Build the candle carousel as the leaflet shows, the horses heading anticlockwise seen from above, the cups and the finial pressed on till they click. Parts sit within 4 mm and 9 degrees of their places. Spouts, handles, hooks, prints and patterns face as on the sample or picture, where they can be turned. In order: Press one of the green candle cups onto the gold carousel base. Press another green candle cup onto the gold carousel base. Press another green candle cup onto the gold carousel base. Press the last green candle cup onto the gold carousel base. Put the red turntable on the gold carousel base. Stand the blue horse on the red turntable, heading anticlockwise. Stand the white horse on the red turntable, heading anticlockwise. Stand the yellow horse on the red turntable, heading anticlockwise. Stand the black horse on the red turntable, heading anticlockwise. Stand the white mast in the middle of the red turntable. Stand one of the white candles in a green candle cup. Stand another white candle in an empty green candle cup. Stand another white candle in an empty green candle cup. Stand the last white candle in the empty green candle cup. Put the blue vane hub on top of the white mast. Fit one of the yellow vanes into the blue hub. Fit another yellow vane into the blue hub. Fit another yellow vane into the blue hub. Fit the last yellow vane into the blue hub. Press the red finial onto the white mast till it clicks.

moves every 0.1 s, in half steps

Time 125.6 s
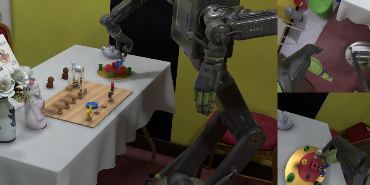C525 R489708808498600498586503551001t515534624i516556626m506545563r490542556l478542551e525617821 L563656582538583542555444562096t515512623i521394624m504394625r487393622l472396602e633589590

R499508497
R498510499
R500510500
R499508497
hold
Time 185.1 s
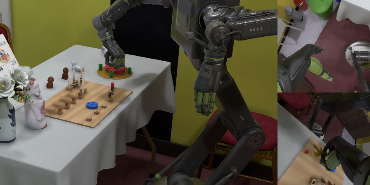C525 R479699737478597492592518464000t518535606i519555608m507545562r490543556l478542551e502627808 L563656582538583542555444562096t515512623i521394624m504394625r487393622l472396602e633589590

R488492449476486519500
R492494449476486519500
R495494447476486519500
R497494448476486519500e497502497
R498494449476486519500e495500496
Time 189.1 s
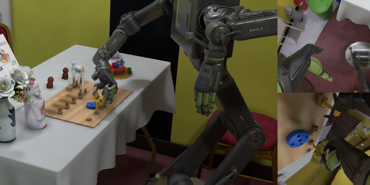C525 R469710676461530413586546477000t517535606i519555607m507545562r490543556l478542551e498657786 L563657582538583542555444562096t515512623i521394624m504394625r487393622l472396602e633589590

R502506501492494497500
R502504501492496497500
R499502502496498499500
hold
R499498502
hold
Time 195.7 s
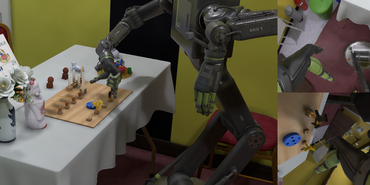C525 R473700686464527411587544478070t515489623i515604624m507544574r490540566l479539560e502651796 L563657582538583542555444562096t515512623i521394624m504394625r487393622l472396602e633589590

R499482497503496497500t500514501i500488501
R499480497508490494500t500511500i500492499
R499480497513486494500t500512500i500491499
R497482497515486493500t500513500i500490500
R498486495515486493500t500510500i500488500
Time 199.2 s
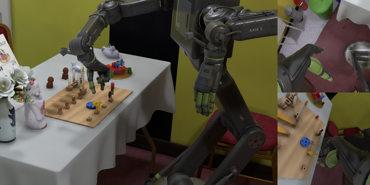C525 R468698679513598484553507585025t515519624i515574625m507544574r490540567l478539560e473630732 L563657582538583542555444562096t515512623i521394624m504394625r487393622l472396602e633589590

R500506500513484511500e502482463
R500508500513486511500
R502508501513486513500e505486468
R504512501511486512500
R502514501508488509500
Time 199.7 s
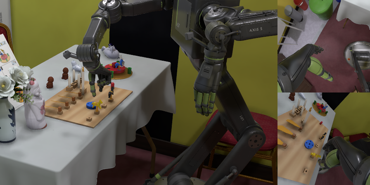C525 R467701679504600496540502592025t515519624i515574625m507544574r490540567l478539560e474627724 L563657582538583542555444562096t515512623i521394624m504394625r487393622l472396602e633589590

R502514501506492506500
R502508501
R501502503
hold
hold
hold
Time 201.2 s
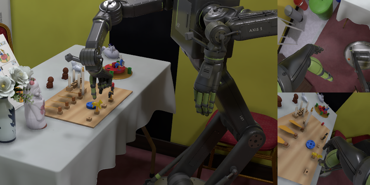C525 R467703679501600499537500593025t515519624i515574625m507544574r490540567l478539560e475628722 L563657582538583542555444562096t515512623i521394624m504394625r487393622l472396602e633589590

R503508503500502500500
R505518504500504500500t500504500i500496500
R505530504t500504500i500496500
R503536503499502502500i500496500e509530492
R502534501t500503500i500496500e511534493
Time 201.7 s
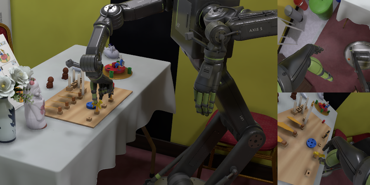C525 R468711680500600499539500592016t515525624i515568625m507544574r490540567l478539560e477632721 L563657582538583542555444562096t515512623i521394624m504394625r487393622l472396602e633589590

R501526503t500503500i500496500e509530492
R501516503500500500500t500503500i500496500e508522496
R501508503t500504500i500496500e505514498
Rt500504500i500496500e503508497
Rt500504500i501495500
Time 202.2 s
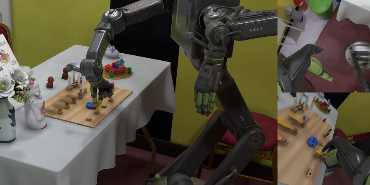C525 R468714680501600500539500592008t515530624i515562625m507544574r490540567l478539560e478637721 L563656582538583542555444562096t515512623i521394624m504394625r487393622l472396602e633589590

Rt500504500i501495500
Rt500504500i501495500
Rt500504500i500495500
Rt500499500i500498500
Rt500504499i500496498m500500499r500500499l500500499
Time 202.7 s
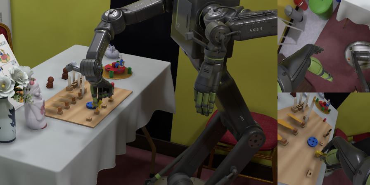C525 R468714680501600499539500592003t515532625i516557626m507544574r490540566l478539560e478637721 L563657582538583542555444562096t515512623i521394624m504394625r487393622l472396602e633589590

Rt501509497i502492496m500500497r500500497l501500497
Rt501511496i502491496
Rt501511497m500500497r500500497l501501497
Ri501491497m500500497r500500497
Ri501490497m500500497r500500497l500500498
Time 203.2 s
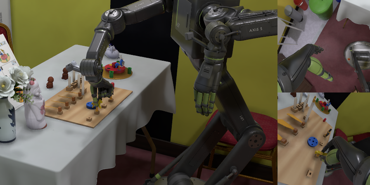C525 R468714680501600499539500592000t515535624i516556625m507544570r490540562l479540556e478637721 L563657582538583542555444562096t515512623i521394624m504394625r487393622l472396602e633589590

Rm500500497r500500497l500500498
Rt501511497i502489496m500500497r500500497l500500498
R501496503t501512496i502488495m500500497l500501498
R501494503m500500497r500501497l500501498e501508503
R501488503i502489496m500500497l500501498e499504502
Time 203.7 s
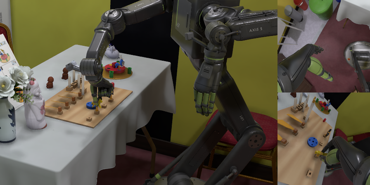C525 R468714680501600499539500592000t515535624i516556625m507544565r490541558l478541552e478638721 L563657582538583542555444562096t515512623i521394624m504394625r487393622l472396602e633589590

R501484503
R499476502m500501498r500501499l500501499
R499472502e492478499
R502464501e489466501
R501460503r499502499e487460500
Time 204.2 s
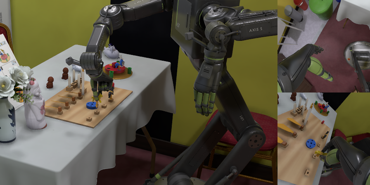C525 R468706679500600499539500592001t515535624i517556625m507545563r490542556l478542551e476633722 L563657582538583542555444562096t515512623i521394624m504394625r487393622l472396602e633589590

R497460514e487462514
R495462528500504500500e485472525
R494466549500508500500e482462547
R491474569501514498500e481464561
R489480583501522498500e484472573
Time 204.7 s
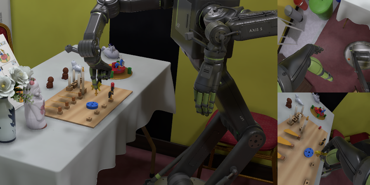C525 R466698691501600500546500589001t515535624i517556625m507545563r490543556l478542551e472623732 L563657582538583542555444562096t515512623i521394624m504394625r487393622l472396602e633589590

R489484587503530499500e490468579
R491486582503534499500e493472570
R493488571503536499500e500482570
R495490566501536498500e503492566
R495490566500536500500
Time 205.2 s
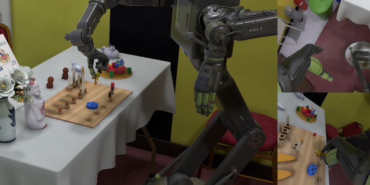C525 R463695711501600501572499569001t515535624i517556625m507545563r490543556l478542551e470618752 L563656582538583542555444562096t515512623i521394624m504394625r487393622l472396602e633589590

R494492568503536499500
R495492566503536499500
R495490566501536498500
R497490564501536498500t503512496
R496492566501536498500
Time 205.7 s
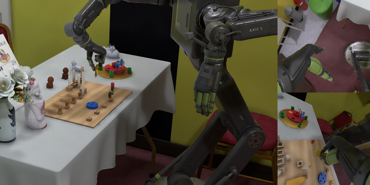C525 R462693729503600502591496541001t516535624i517556625m507545563r490543556l478542551e474616770 L563657582538583542555444562096t515512623i521394624m504394625r487393622l472396602e633589590

R496492566503536499500
R496492566503536499500
R496492566500536500500
R498494567500536500500
R500494568501536498500
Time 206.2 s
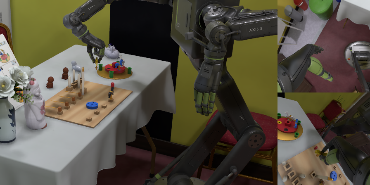C525 R460691746504600501600495508001t516535624i516556625m507545563r490543556l478542551e481616786 L563657582538583542555444562096t515512623i521394624m504394625r487393622l472396602e633589590

R499494565501536498500
R499496565501536498500
R501496566501536498500
R503496566501536498500
R503498565500534500500
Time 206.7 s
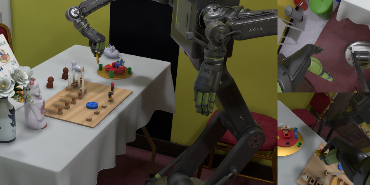C525 R460690764506600500596494474001t516535624i516556625m507545563r490543556l478542551e490615798 L563656582538583542555444562096t515512623i521394624m504394625r487393622l472396602e633589590

R505498565500536500500
R505500565501536498500t501511496
R505502565501536498500
R508502564501536498500
R512504563501536498500
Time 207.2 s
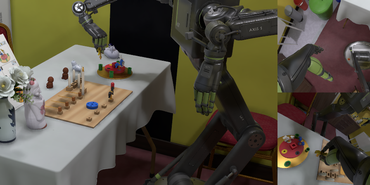C525 R461691780507600498584493447001t516535624i517556625m507545563r490543556l478542551e500616808 L563656582538583542555444562096t515512623i521394624m504394625r487393622l472396602e633589590

R514508564500536500500
R515510562500534500500
R520512566501534498500
R525518570499534497500
R531528572500532500500
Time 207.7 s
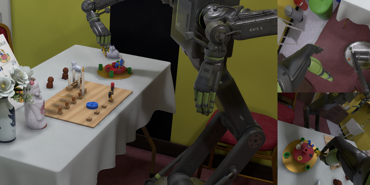C525 R467695799508600495560491420001t516535624i517556625m507545563r490543556l478542551e509617814 L563656582538583542555444562096t515512623i521394624m504394625r487393622l472396602e633589590

R533536570500526500500
R531540557500518500500
R525540538500510500500
R514532520
R506522506
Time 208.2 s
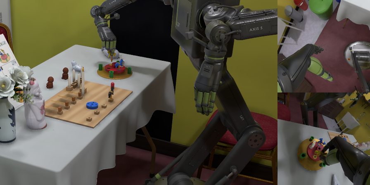C525 R473705811507600493550491414001t516535624i517556625m507545563r490543556l478542551e513619816 L563656582538583541555444562096t515512623i521394624m504394625r487393622l472396602e633589590

R502512501
hold
hold
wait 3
R497498497
hold
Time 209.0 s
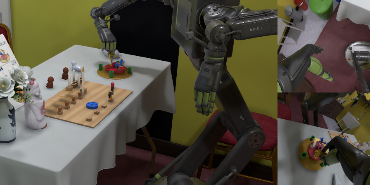C525 R473706811507600494550491414001t516535624i517556625m507545563r490543556l478542551e512620815 L563656582538583541555444562096t515512623i521394624m504394625r487393622l472396602e633589590

hold
hold
R501498498
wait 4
R498500499498498499500
R497502501496494499500
R496504501494492498500
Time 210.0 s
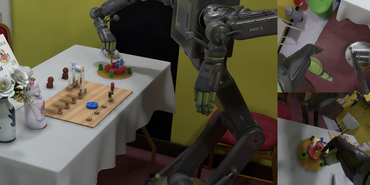C525 R473707811507599492551490415001t516535624i517556625m507545563r490543556l478542551e511621815 L563656582538583542555444562096t515512623i521394624m504394625r487393622l472396602e633589590

R498506499
R501508498
R501508498
R500508500
R500508500
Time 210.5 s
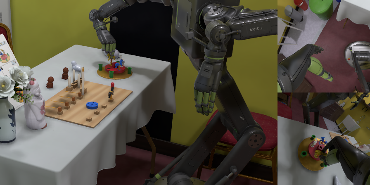C525 R472709811508599491553488416001t516535624i517556625m507545563r490543556l478542551e508623813 L563656582538583542555444562096t515512623i521394624m504394625r487393622l472396602e633589590

R501506498t500511496i502488495
R501504498
hold
hold
hold
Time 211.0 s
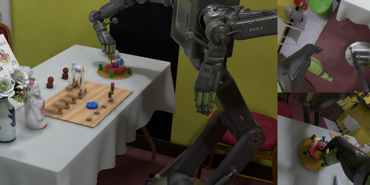C525 R473710811508599491553488416001t515535623i517555625m507545563r490543556l478542551e508624813 L563656582538583542555444562096t515512623i521394624m504394625r487393622l472396602e633589590

Rt503519494i503482493m500500501r500500501
R500502500500502500500t504528488i505474487
R500506500500504500500i503473486
R501506498500504500500t504527488i502472485r500500499
R499506497500504500500t507527488m500500499
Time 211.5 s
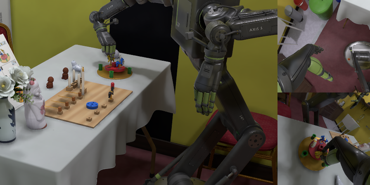C525 R473711811508599490551488415000t513536623i516555625m507545564r490543556l478542551e508624812 L563656582538583542555444562096t515512623i521394624m504394625r487393622l472396602e633589590

hold
R500502500t507526489i505475487
R500502500500502500500t505518494i503482493
R500504500t505512496i502488495
R501504498t505514496i502486495
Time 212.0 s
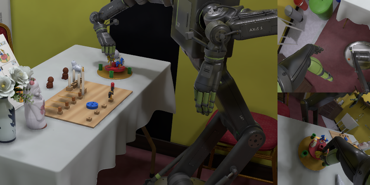C525 R472712811508599490550488414000t514535624i516555625m507545563r490543556l478542551e508625812 L563656582538583542555444562096t515512623i521394624m504394625r487393622l472396602e633589590

R501506498t505517494i503483493
Rt506521492i504481491
Rt506524490i504479490
R501506498t507527488i505476488
Rt507529487i506474486
hold
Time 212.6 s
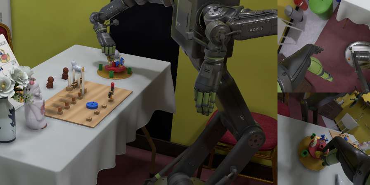C525 R472713811508599490550488414000t514535624i516554625m507545563r490543556l478542551e508625812 L563656582538583542555444562096t515512623i521394624m504394625r487393622l472396602e633589590

hold
R503500499t504517494i503485494
R503496499t500502500i500499500
R500494500t500498500i500502500
R500494500t500496500i499503500
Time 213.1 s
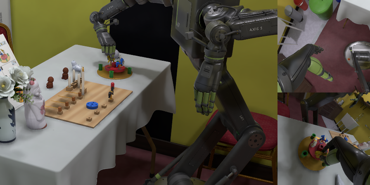C525 R473712811508599490550488414002t514534624i516557625m507545563r490543556l478542551e508625812 L563656582538583542555444562096t515512623i521394624m504394625r487393622l472396602e633589590

R500492500t501491500i499510500m500500502r500499502l500499501
R501486498t501484500i499519499m500499505r500498504l500498504
R501474498t501488500i499516500m500497506r500499503l501497504
R499464497i499508500m499500506r500499506l501499505
R499460489m499500506
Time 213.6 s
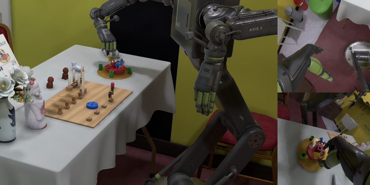C525 R473706811508599490550488414026t515519624i515575625m506544570r490541562l478539556e511622814 L563656582538583541555444562096t515512623i521394624m504394625r487393622l472396602e633589590

R500462477500498500500r500499505l500500503
R500462456502494501500m500500502r500500502
R502466433502490501500t500501500m500500502r500500502l500500502
R501472410502484501500
R502480395502478501500l501500501
